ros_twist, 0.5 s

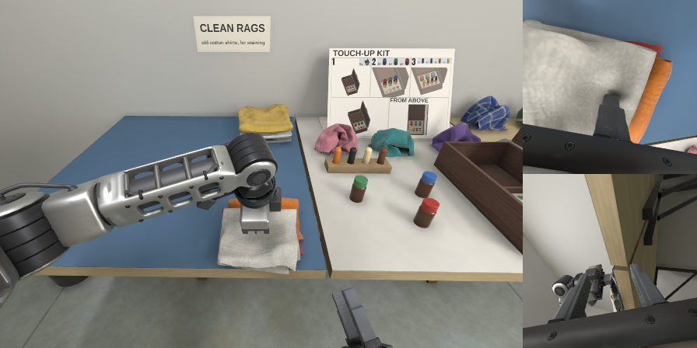R 369 -144 41, 87 27 42, 44 0 -90, 56. L 507 7 84, 34 -4 -94, 94 0 34, 0. Base. Head 0 35. Camera 128 0 473, 82 0 -57, 0 -100 0

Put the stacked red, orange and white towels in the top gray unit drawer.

right_twist: {linear: {x: 0.000, y: 0.000, z: 0.000}, angular: {x: 0.00, y: 0.00, z: 0.00}}
right_gripper: {position: 0.056}
left_twist: {linear: {x: -0.073, y: 0.001, z: -0.001}, angular: {x: 0.00, y: 0.08, z: 0.00}}
left_gripper: {position: 0.000}
cmd_vel: {linear: {x: 0.000, y: 0.000}, angular: {z: 0.000}}
head: {pan: 0.00, tilt: 0.00}
